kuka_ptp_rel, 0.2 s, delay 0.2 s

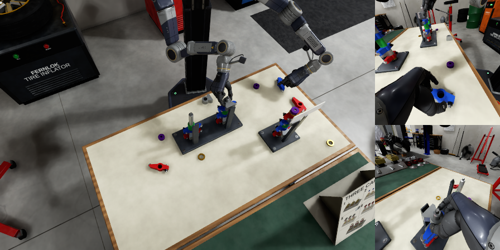R joints -23 36 -26 82 -26 -90 103, 567 47 199, 41 34 -85, 64 -77 0, 19, tips 15 23 124, 14 69 125, 7 45 63, -10 42 56, -22 42 51. L joints 74 57 -81 39 101 -95 -83, 361 438 43, -38 -27 -88, -58 82 0, 32, tips 15 -14 124, 15 -79 125, 7 -44 74, -10 -40 66, -21 -39 60. Torso joints 637. Base. Camera 1175 -197 1094, -49 4 -87, 12 99 -2

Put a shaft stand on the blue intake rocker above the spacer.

R: PTP_REL {A1 -0.04, A2 -0.05, A3 -0.03, A4 0.02, A5 -0.03, A6 -0.02, A7 0.06}
R: GRIP(3.5)
